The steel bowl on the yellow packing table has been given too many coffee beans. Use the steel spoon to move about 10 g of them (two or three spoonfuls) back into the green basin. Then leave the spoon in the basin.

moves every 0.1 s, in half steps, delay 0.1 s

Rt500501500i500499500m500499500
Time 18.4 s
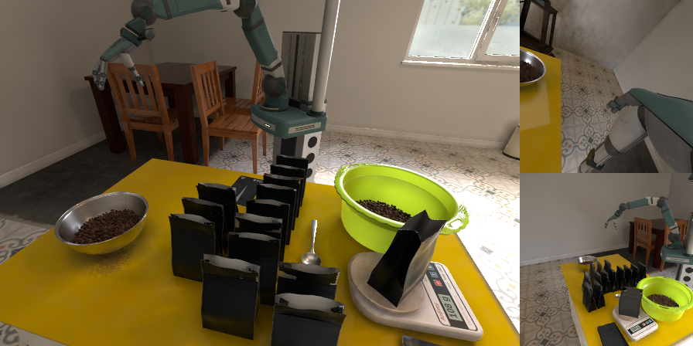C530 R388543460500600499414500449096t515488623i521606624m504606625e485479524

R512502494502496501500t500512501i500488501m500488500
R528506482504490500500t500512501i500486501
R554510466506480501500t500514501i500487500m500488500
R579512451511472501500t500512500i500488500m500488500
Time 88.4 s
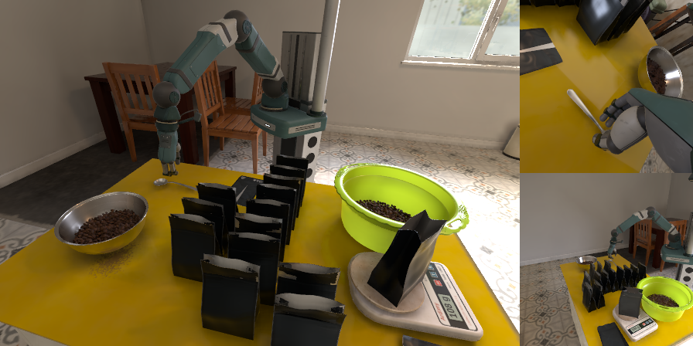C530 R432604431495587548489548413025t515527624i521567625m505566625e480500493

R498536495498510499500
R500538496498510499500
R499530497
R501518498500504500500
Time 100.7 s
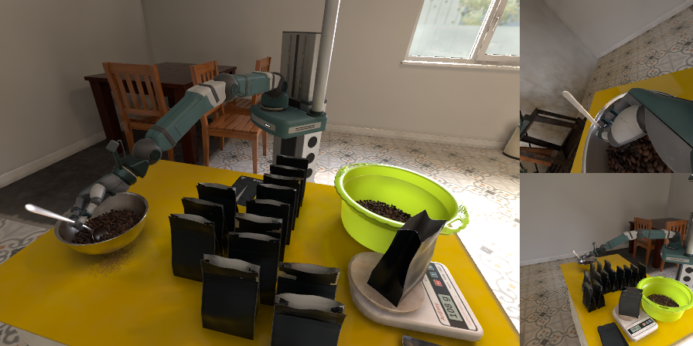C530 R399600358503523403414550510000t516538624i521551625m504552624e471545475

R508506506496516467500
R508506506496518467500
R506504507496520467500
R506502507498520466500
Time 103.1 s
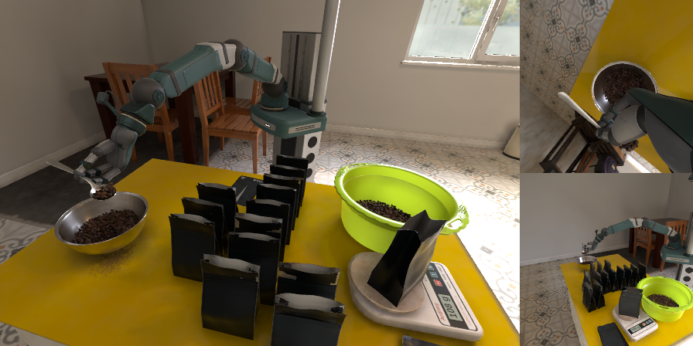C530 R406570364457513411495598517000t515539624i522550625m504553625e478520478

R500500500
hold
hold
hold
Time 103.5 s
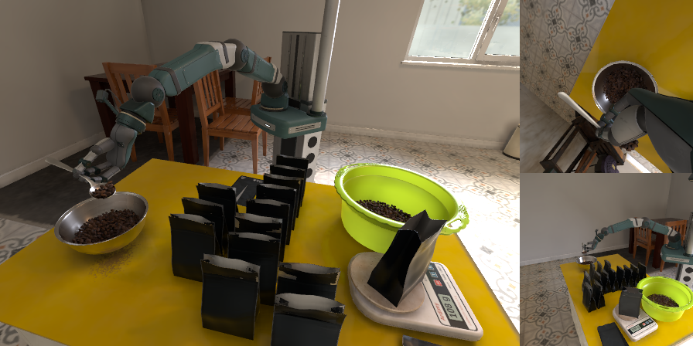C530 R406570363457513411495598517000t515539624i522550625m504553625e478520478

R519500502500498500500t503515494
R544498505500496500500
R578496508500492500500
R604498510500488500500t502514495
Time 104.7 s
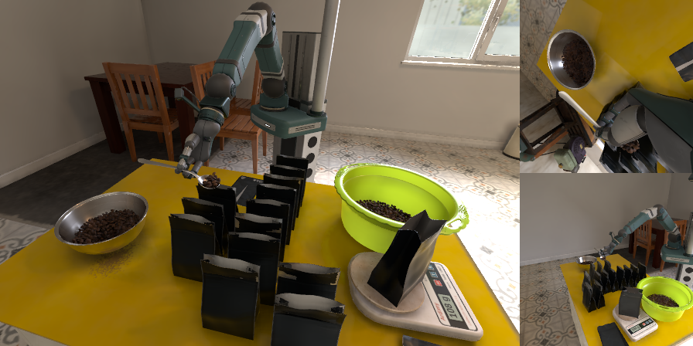C530 R465569369482513402490598515000t515539624i522550625m504553625e504491490

R633496510500480500500
R632496512500478500500
R630496511502478501500
R631498509502478501500
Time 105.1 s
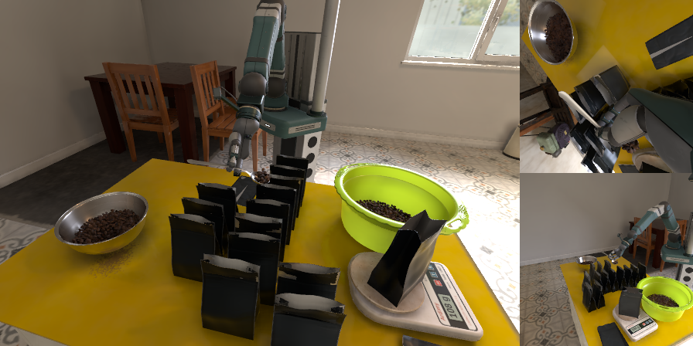C530 R493568372497514401487598514000t515539624i522550625m504553625e513486494

R633496510502478501500
R632496512500478500500
R633496510500476500500
R634498511502476501500
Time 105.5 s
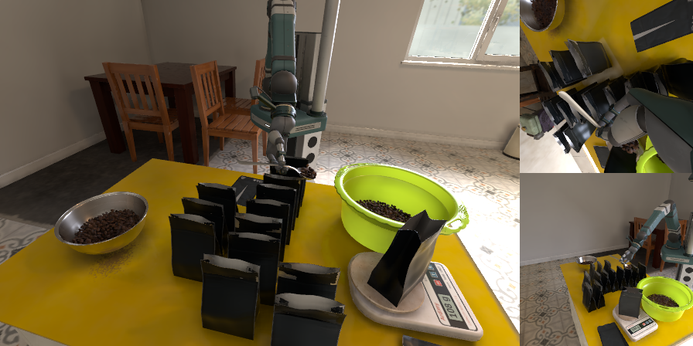C530 R524567374515514402485598512000t515539624i522550625m504553625e521484497

R634498513502476501500
R632496512499476502500
R629498508497474505500
R622502505496470509500
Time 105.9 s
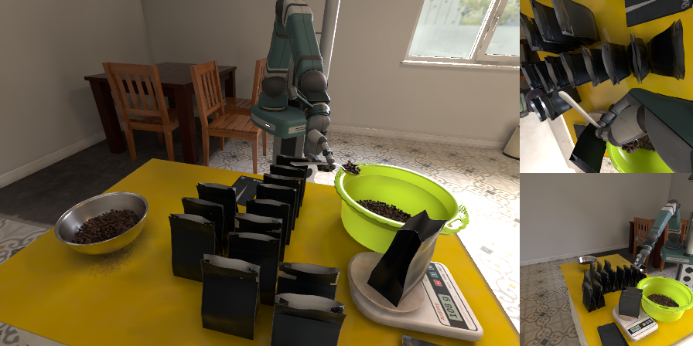C530 R548567376530515406482598509000t515539624i522550625m504553625e528485498

R603504498491466518500
R584506491488462525500
R574508489484462528500
R570510489484462528500
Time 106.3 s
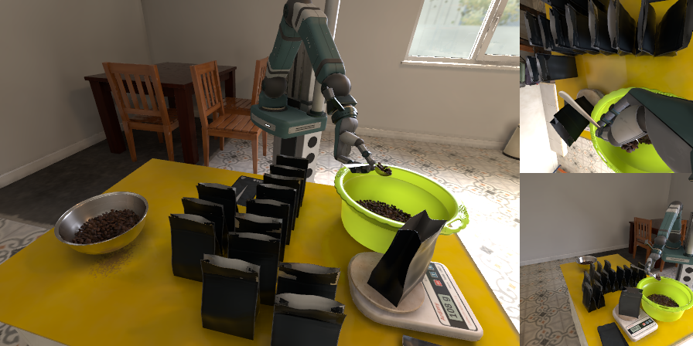C530 R569568376551515415467594496000t515539624i522550625m504553625e534488494

R567510490484462530500
R565508489482462529500
R552508494480466528500
R540508499477468529500
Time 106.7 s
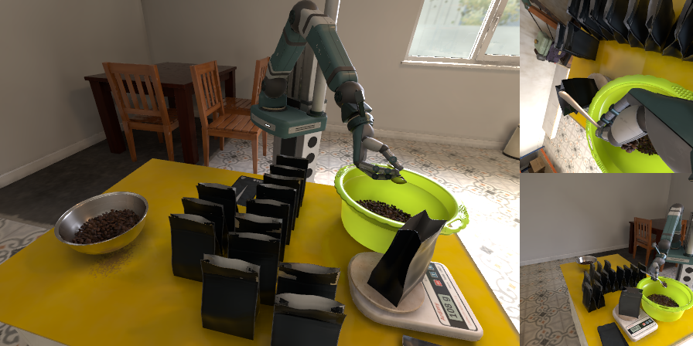C530 R585571374571519432450582471000t515539624i522550625m504553625e539492491

R530508503475468530500
R524508505475470530500
R523508507473472529500
R523506507472472531500
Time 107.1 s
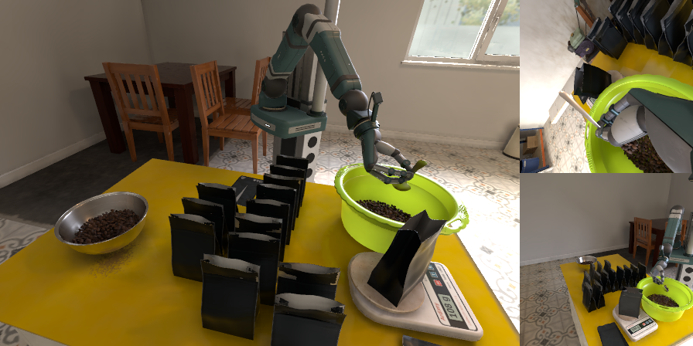C530 R591573375580524445444561445000t515539624i522550625m504553625e540494489

R523508507472472531500
R523508507472474531500
R523508507472476531500
R522506504471476533500
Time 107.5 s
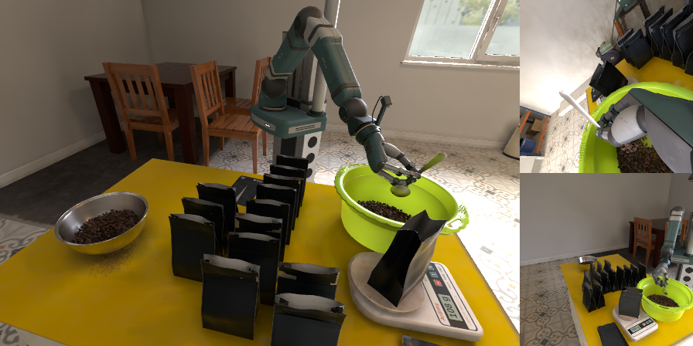C530 R596575377583533455445534424000t515539624i522550625m504553625e542496488

R522508506471476533500
R523510508471478533500
R521512512473478534500
R518514513472480535500
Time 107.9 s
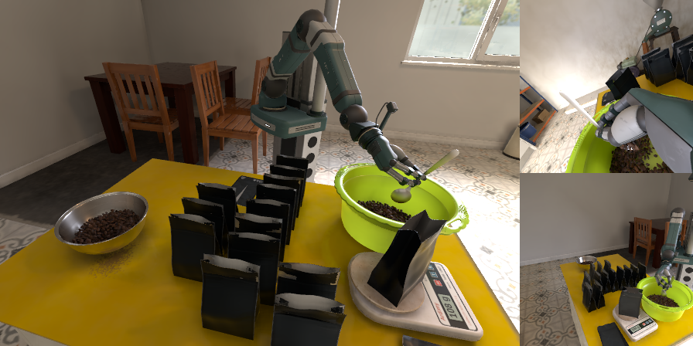C530 R600577378581543460453507412000t515539624i522550625m504553625e544498486

R518514513470480535500
R518516513470482535500
R518516513470482535500
R518516513470482535500
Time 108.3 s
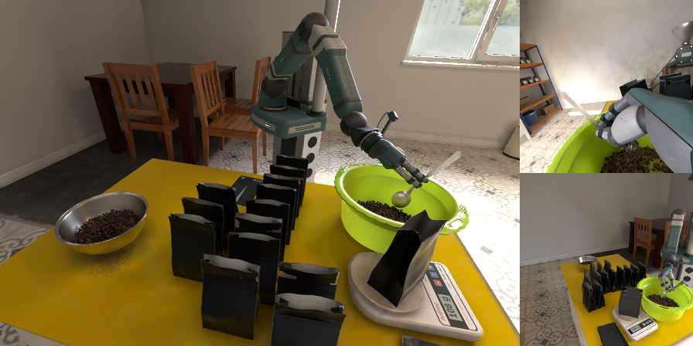C530 R604581381572557460470474408000t516539624i522550625m504553625e546500485

R518514513471484533500
R518514513475486530500
R513510510481490522500
R508506506487494514500
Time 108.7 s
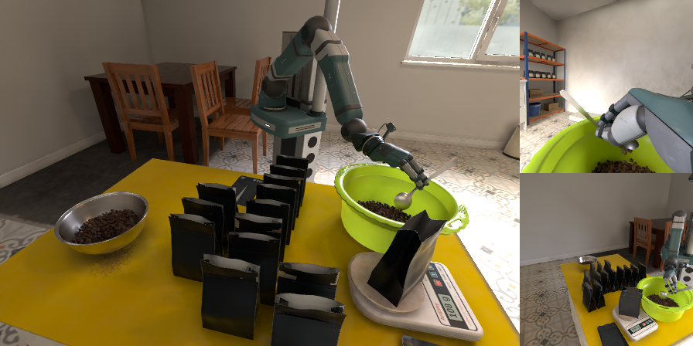C530 R607584383563564456487452413000t516539624i522550625m504553625e548502484

R505504504494496508500
hold
R500498500500500500500
R500498500
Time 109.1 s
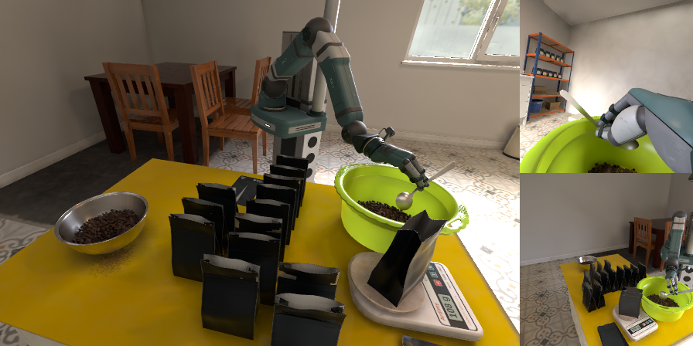C530 R607585384561565455491449414000t516539624i522550625m504553625e549503484

hold
hold
hold
R488484501505502498500
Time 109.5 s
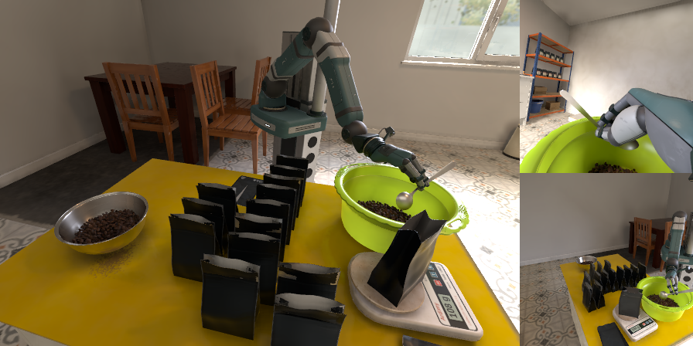C530 R608585383562564455490449414000t516539624i522550625m504553625e549503484

R474462503512506499500
R456436504519508498500
R445420505524512496500
R436414505528516493500
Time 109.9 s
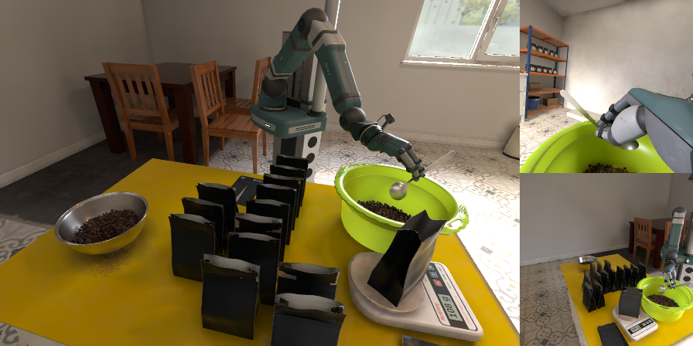C530 R599573384561568460484461409000t516539624i522550625m504553625e542493492

R426418502528518493500
R415436497524520491500
R402454491520522490500
R395474488514524489500
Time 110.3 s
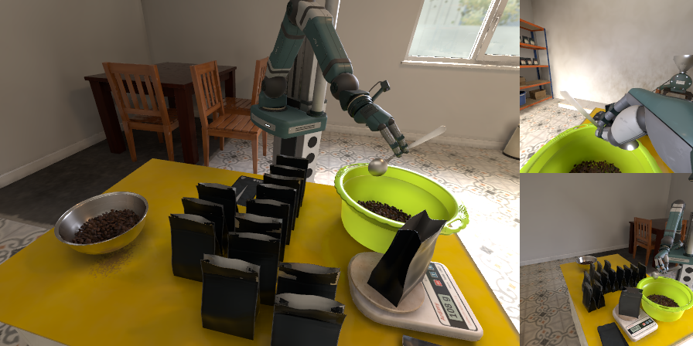C530 R582560384560571463468479408000t516539624i522550625m504553625e533483501

R391488486510526487500
R390498485509526486500
R388498484508528488500
R386498484508528488500
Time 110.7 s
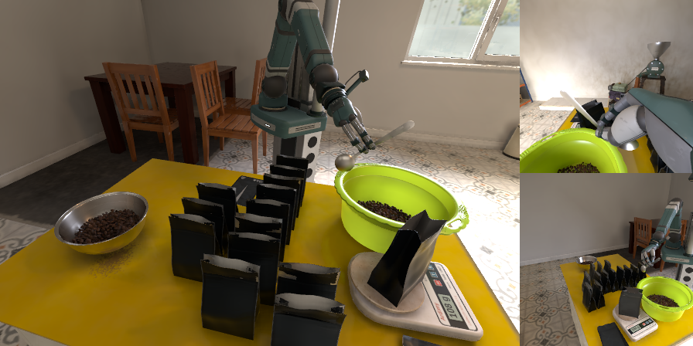C530 R559558381559568457449489414000t516539624i522550625m504553625e527481503

R385498485509528486500
R387498486507528486500
R389498487506528487500
R388498484506528487500
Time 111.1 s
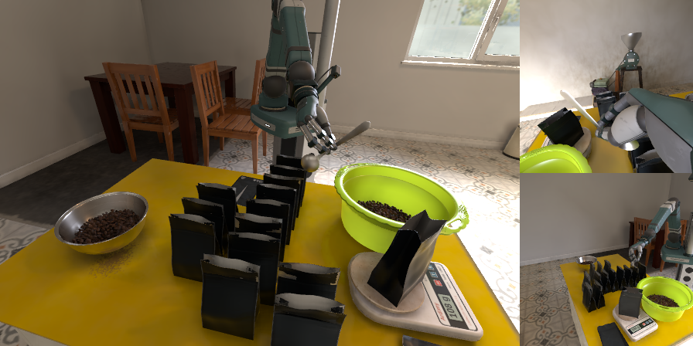C530 R536557377556565448432500426000t516539624i522550625m504553625e521481503

R388498484504528486500
R387498486504528486500
R387498486504528486500
R387498486504528486500
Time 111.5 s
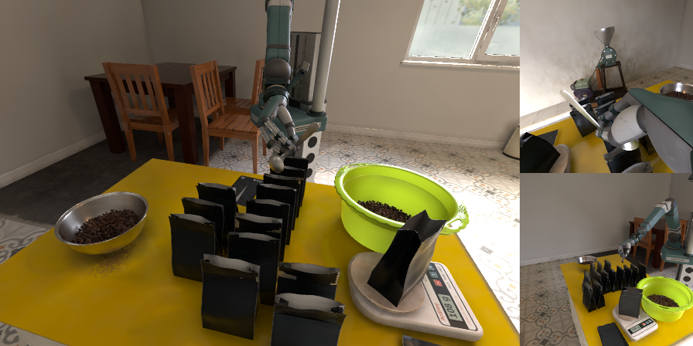C530 R510557373551561439418511444000t516539624i522550625m504553625e515482501

R387500486502528486500
R389498487502526487500
R389498487502526487500
R387498486502526486500
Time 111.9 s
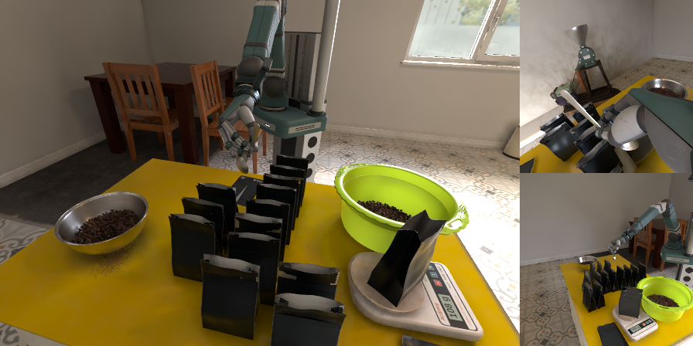C530 R487557370544557431411521461000t516539624i522550625m504553625e508485498

R386498488501526485500
R388498489500526487500
R389498487500526487500
R389498487501526485500
